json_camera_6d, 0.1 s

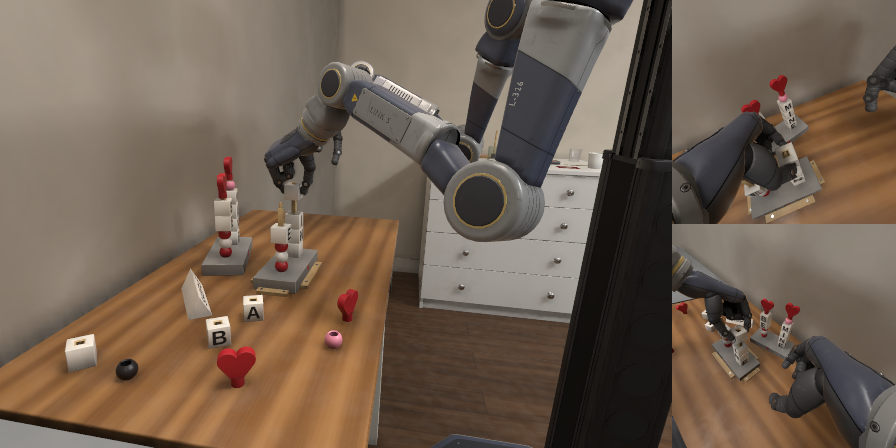R -32 -149 934, 7 99 -12, -97 4 -24, 27, tips 15 18 124, 15 76 125, 6 43 74, -10 41 66, -22 39 60. L -85 -71 797, 4 78 62, 98 8 -17, 14, tips 15 -25 124, 15 -65 125, 6 -45 63, -10 -43 56, -22 -42 50. Base. Camera 321, 2 -96 -28
{"right": {"position": [-0.032, -0.149, 0.934], "rotation": [0.233, -0.138, -0.963, -0.970, 0.041, -0.241], "gripper": 0.027, "thumb": [0.015, 0.018, 0.124], "index": [0.015, 0.076, 0.125], "middle": [0.006, 0.043, 0.074], "ring": [-0.010, 0.041, 0.066], "little": [-0.022, 0.039, 0.060]}, "left": {"position": [-0.085, -0.071, 0.797], "rotation": [0.185, -0.619, 0.764, 0.982, 0.083, -0.170], "gripper": 0.014, "thumb": [0.015, -0.025, 0.124], "index": [0.015, -0.065, 0.125], "middle": [0.006, -0.045, 0.063], "ring": [-0.010, -0.043, 0.056], "little": [-0.022, -0.042, 0.050]}, "base": [0.000, 0.000, 0.000]}

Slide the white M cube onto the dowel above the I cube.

{"right": {"position": [-0.032, -0.149, 0.935], "rotation": [0.233, -0.138, -0.963, -0.970, 0.041, -0.241], "gripper": 0.027, "thumb": [0.015, 0.017, 0.124], "index": [0.015, 0.076, 0.125], "middle": [0.007, 0.044, 0.074], "ring": [-0.010, 0.041, 0.065], "little": [-0.021, 0.039, 0.059]}, "left": {"position": [-0.085, -0.050, 0.804], "rotation": [0.184, -0.619, 0.764, 0.982, 0.085, -0.168], "gripper": 0.000, "thumb": [0.016, -0.040, 0.120], "index": [0.017, -0.052, 0.121], "middle": [0.006, -0.044, 0.064], "ring": [-0.010, -0.044, 0.055], "little": [-0.021, -0.042, 0.051]}, "base": [0.000, 0.000, 0.000]}
